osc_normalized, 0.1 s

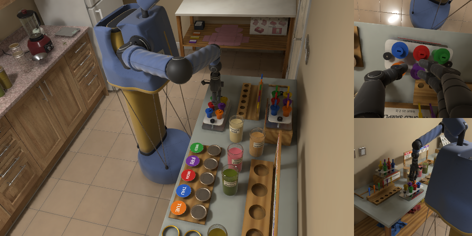R 536 -59 162, -2 1 -100, -28 96 1, 24, tips 0 -24 177, 15 23 178, -15 22 178. Base. Camera 1187 -1380 1397, -44 59 -68, 86 50 -11

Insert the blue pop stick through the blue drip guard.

[0.056, 0.135, 0.006, 0.006, -0.005, 0.071, 0.68, 0.000, 0.000, 0.000, 0.000, 0.000, 0.000, 0.000, 0.000, 0.000, 0.000, 0.000, 0.000]
